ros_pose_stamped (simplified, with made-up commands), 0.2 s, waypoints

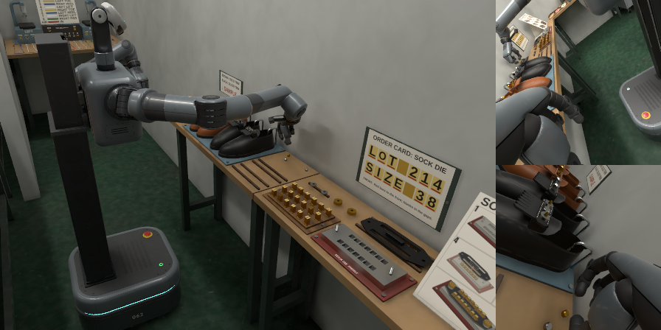R 659 -285 848, 14 -1 -99, 32 95 4, 12, tips 17 26 108, 26 66 109, 6 44 74, -13 40 66. L 250 440 876, 2 0 -100, -21 98 0, 45, tips 17 -4 124, 27 -88 125, 6 -44 75, -13 -40 66. Base. Camera -139 -1425 1485, 42 77 -48, 88 -47 3
right_pose: {position: {x: 0.6588, y: -0.2852, z: 0.8484}, orientation: {x: 0.164, y: 0.984, z: 0.008, w: 0.069}}
right_gripper: {position: 0.0121}
right_thumb: {thumb_x: 0.0172, thumb_y: 0.0264, thumb_z: 0.1078}
right_index: {index_x: 0.0257, index_y: 0.0662, index_z: 0.1092}
right_middle: {middle_x: 0.0056, middle_y: 0.0439, middle_z: 0.0745}
right_ring: {ring_x: -0.0131, ring_y: 0.0404, ring_z: 0.0664}
left_pose: {position: {x: 0.2497, y: 0.4405, z: 0.8760}, orientation: {x: -0.104, y: 0.995, z: -0.001, w: 0.009}}
left_gripper: {position: 0.0449}
left_thumb: {thumb_x: 0.0169, thumb_y: -0.0043, thumb_z: 0.1237}
left_index: {index_x: 0.0273, index_y: -0.0878, index_z: 0.1250}
left_middle: {middle_x: 0.0056, middle_y: -0.0436, middle_z: 0.0746}
left_ring: {ring_x: -0.0131, ring_y: -0.0400, ring_z: 0.0665}
base: {forward: 0.0000, left: 0.0000, turn_left: 0.000}

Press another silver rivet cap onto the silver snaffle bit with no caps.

right_pose: {position: {x: 0.6623, y: -0.2969, z: 0.8112}, orientation: {x: 0.130, y: 0.989, z: 0.011, w: 0.069}}
right_thumb: {thumb_x: 0.0173, thumb_y: 0.0268, thumb_z: 0.1077}
right_index: {index_x: 0.0260, index_y: 0.0663, index_z: 0.1092}
right_middle: {middle_x: 0.0056, middle_y: 0.0439, middle_z: 0.0746}
right_ring: {ring_x: -0.0133, ring_y: 0.0404, ring_z: 0.0661}
left_pose: {position: {x: 0.2497, y: 0.4407, z: 0.8757}, orientation: {x: -0.104, y: 0.995, z: -0.001, w: 0.009}}
left_gripper: {position: 0.0447}
left_thumb: {thumb_x: 0.0171, thumb_y: -0.0044, thumb_z: 0.1237}
left_index: {index_x: 0.0271, index_y: -0.0876, index_z: 0.1250}
left_middle: {middle_x: 0.0056, middle_y: -0.0439, middle_z: 0.0744}
left_ring: {ring_x: -0.0131, ring_y: -0.0399, ring_z: 0.0667}
base: {forward: 0.0000, left: 0.0000, turn_left: 0.001}
